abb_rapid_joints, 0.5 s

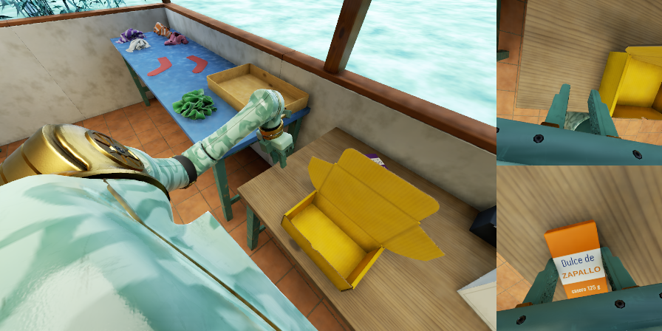R joints 22 69 -51 103 82 -77 -9, 338 -409 12, 0 0 -100, 89 -46 0, 56. L joints 28 32 -11 108 104 -138 74, 458 268 175, 14 -26 -96, -12 -96 25, 26. Torso joints 378. Base. Head 46 50. Camera 105 56 630, 45 46 -77, 72 -70 0
T_ROB_R: MoveAbsJ [21.7,68.5,-50.6,102.9,81.6,-77.1,-9.0], vmax, fine, tool0;
T_ROB_R: g_MoveTo 56.3;
T_ROB_L: MoveAbsJ [28.2,31.5,-10.9,108.3,104.1,-138.1,73.7], vmax, fine, tool0;
T_ROB_L: g_MoveTo 26.2;
Set_torso [378.1];
Set_base [0.0,0.0,0.0];
Set_head [45.8,50.1];

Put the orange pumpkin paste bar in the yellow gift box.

T_ROB_R: MoveAbsJ [24.4,72.6,-49.5,110.2,86.4,-82.7,-2.2], vmax, fine, tool0;
T_ROB_R: g_MoveTo 53.5;
T_ROB_L: MoveAbsJ [28.1,31.6,-10.9,108.3,104.1,-138.1,73.6], vmax, fine, tool0;
Set_head [46.0,50.1];
